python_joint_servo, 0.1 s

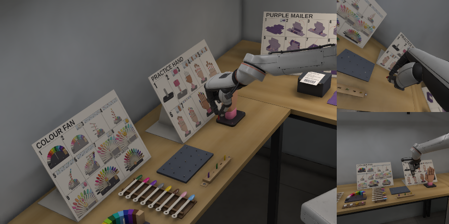R joints -40 -8 111 -50 49 29, 530 287 195, 17 -11 -98, 95 27 13, 0, tips 22 57 176, 24 76 177, 9 64 89, -15 61 80, -31 59 72. Torso joints 309. Base. Camera -857 1221 1200, 76 -40 -51, -49 -87 -6
arm.servo_j([-0.703, -0.135, 1.943, -0.864, 0.864, 0.503])
arm.gripper.move(0.000)
arm.move_thumb(0.022, 0.057, 0.176)
arm.move_index(0.024, 0.076, 0.177)
arm.move_middle(0.009, 0.064, 0.089)
arm.move_ring(-0.015, 0.061, 0.080)
arm.move_little(-0.031, 0.059, 0.072)
torso.move(0.309)
base.move(0.000, 0.000, 0.000)

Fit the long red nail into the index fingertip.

arm.servo_j([-0.595, -0.120, 1.877, -0.773, 0.849, 0.356])
arm.move_thumb(0.023, 0.065, 0.173)
arm.move_index(0.025, 0.068, 0.175)
arm.move_middle(0.009, 0.064, 0.088)
arm.move_ring(-0.015, 0.061, 0.079)
arm.move_little(-0.030, 0.058, 0.073)
